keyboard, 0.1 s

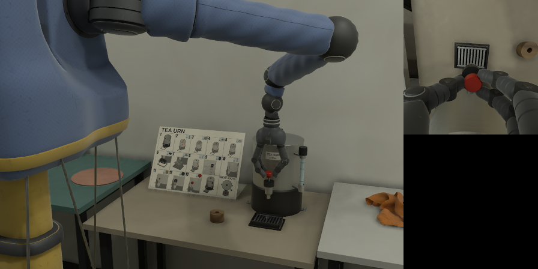R 251 571 1610, 0 100 0, -94 0 35, 17, tips 0 -20 176, 15 20 177, -15 19 178. Base. Camera 779, 0 26 97, 100 1 0

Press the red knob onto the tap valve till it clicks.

> f1 x15
